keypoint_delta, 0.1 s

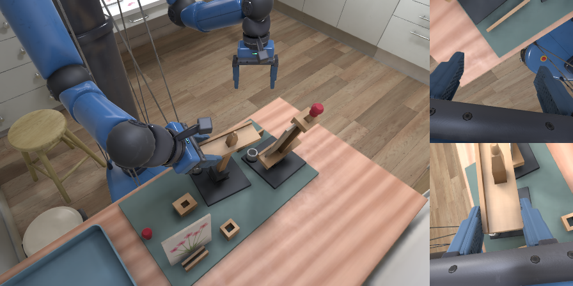R -14 497 379, 53 70 48, 48 22 -85, 49. L 117 522 648, 7 99 -9, -99 8 10, 94. Base. Camera 1542, 0 78 63, 100 0 0

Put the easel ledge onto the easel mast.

R495537508505501493495498510 L500500500 B500500500
